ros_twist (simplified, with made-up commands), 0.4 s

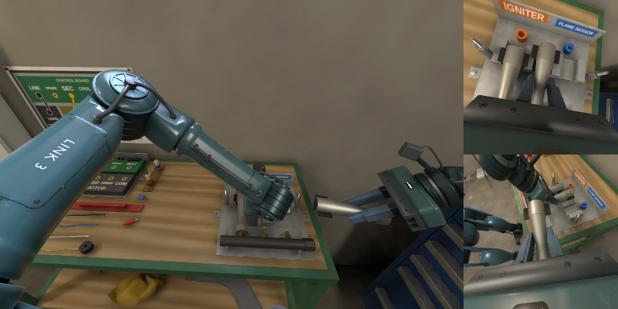R 424 -177 162, 1 74 -67, 100 0 1, 26. L 491 9 44, 58 7 -81, 16 -99 3, 26. Base. Head 12 36. Camera 115 19 494, 79 18 -58, 22 -98 0

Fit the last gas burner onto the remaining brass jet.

right_twist: {linear: {x: 0.000, y: 0.000, z: 0.000}, angular: {x: 0.00, y: 0.00, z: 0.00}}
right_gripper: {position: 0.000}
left_twist: {linear: {x: -0.027, y: -0.004, z: -0.021}, angular: {x: 0.00, y: 0.00, z: 0.00}}
left_gripper: {position: 0.000}
cmd_vel: {linear: {x: 0.000, y: 0.000}, angular: {z: 0.000}}
head: {pan: 0.00, tilt: 0.00}
